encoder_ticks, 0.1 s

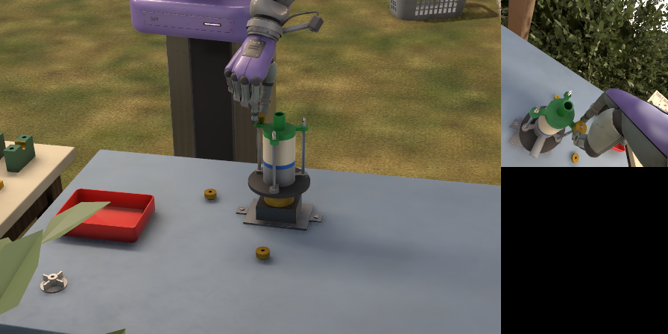R joints -43 90 46 -29 -68 55, 545 360 1001, -2 0 -100, 99 -11 -2, 2, tips 17 31 122, 16 63 122, 7 33 70, -8 29 64, -17 31 57. Torso joints 702. Base. Camera 1735 777 1561, -83 -30 -47, -33 94 -2
1562,3074,46,1718,1278,2674,2,17,31,122,16,63,122,7,33,70,-8,29,64,-17,31,57,702,0,0,2048

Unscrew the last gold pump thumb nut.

1621,3074,22,1910,1417,2285,0,18,59,110,20,37,113,7,33,70,-8,28,63,-16,31,58,702,0,0,2048
